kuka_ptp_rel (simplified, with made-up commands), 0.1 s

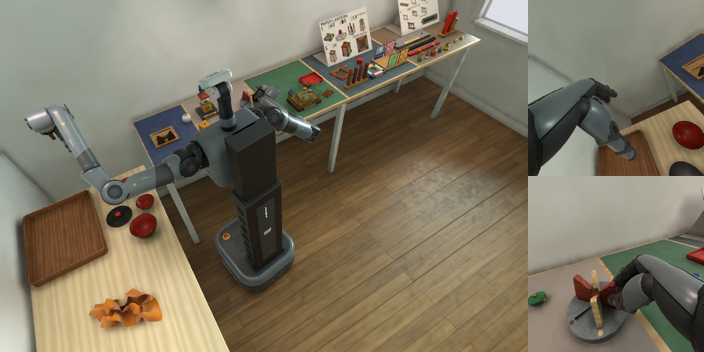R joints -23 46 11 118 22 -43 83, 521 -479 69, 57 34 -75, 60 -79 10, 6, tips 17 36 123, 25 58 125, 6 57 125, -13 42 57. L joints -13 93 55 93 95 -95 3, 432 568 417, 0 0 -100, -100 0 0, 96, tips 17 13 122, 29 -106 123, 6 -107 125, -18 -107 121. Torso joints 596. Base. Camera -844 461 1300, 52 -36 -78, -62 -78 -5

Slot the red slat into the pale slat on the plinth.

R: PTP_REL {A1 -0.07, A2 -0.04, A3 0.01, A4 -0.15, A5 0.05, A6 0.21, A7 -0.12}
R: GRIP(0.0)
